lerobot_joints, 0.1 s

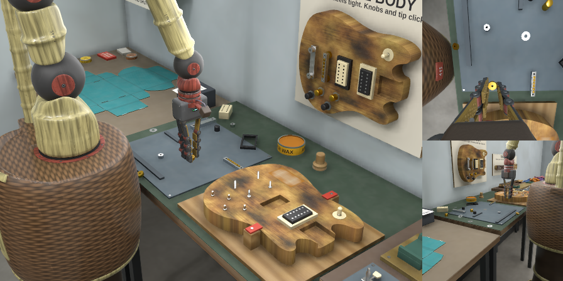R joints 1 -8 54 113 3 21 -104, 376 -2 914, -1 2 -100, 98 18 0, 19. Torso joints 287. Base. Camera -166 -1270 1695, 38 79 -47, 90 -44 -2
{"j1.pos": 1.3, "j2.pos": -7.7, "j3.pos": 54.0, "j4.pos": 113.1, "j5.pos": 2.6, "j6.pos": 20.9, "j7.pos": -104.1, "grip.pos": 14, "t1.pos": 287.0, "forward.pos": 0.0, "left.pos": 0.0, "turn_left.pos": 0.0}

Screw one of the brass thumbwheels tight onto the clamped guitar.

{"j1.pos": 9.9, "j2.pos": -6.2, "j3.pos": 52.0, "j4.pos": 110.8, "j5.pos": -0.6, "j6.pos": 23.6, "j7.pos": -118.3, "grip.pos": 0, "t1.pos": 287.0, "forward.pos": 0.0, "left.pos": -0.2, "turn_left.pos": 0.0}
